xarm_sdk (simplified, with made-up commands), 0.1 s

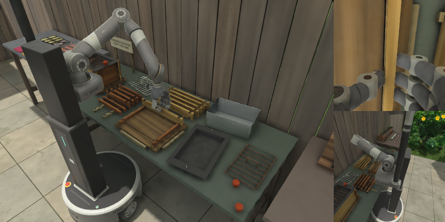R 346 -365 103, 7 -1 -100, 99 -12 8, 9, tips 0 -17 175, 30 16 178, 0 16 178, -30 16 178. Base. Camera -643 -1164 1016, 64 49 -59, 58 -81 -4
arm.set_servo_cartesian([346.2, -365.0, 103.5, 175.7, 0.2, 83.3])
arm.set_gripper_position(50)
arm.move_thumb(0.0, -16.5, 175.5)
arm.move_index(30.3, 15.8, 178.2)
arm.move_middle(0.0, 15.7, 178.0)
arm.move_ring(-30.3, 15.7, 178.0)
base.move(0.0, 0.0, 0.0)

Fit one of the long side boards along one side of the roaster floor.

arm.set_servo_cartesian([345.8, -365.1, 98.2, 175.7, 0.2, 83.3])
arm.set_gripper_position(0)
arm.move_thumb(0.0, 9.8, 162.1)
arm.move_index(30.3, -1.2, 171.2)
arm.move_middle(0.0, -0.2, 172.0)
arm.move_ring(-30.3, -0.2, 172.0)
base.move(0.1, 0.0, 0.0)
